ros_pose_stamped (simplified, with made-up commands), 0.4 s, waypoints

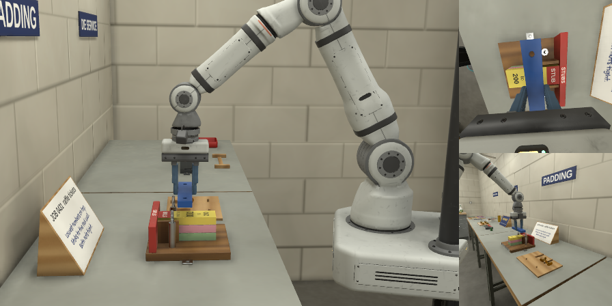R 533 90 141, 1 0 -100, 97 26 1, 34. Base. Camera 187 1342 502, 18 -96 -20, -98 -19 1
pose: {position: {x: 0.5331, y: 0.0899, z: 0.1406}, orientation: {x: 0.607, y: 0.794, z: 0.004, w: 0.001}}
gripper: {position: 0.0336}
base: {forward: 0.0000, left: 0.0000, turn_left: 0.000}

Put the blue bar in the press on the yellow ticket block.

pose: {position: {x: 0.5332, y: 0.0899, z: 0.1383}, orientation: {x: 0.607, y: 0.795, z: 0.004, w: 0.001}}
gripper: {position: 0.0000}
base: {forward: 0.0001, left: 0.0000, turn_left: 0.000}
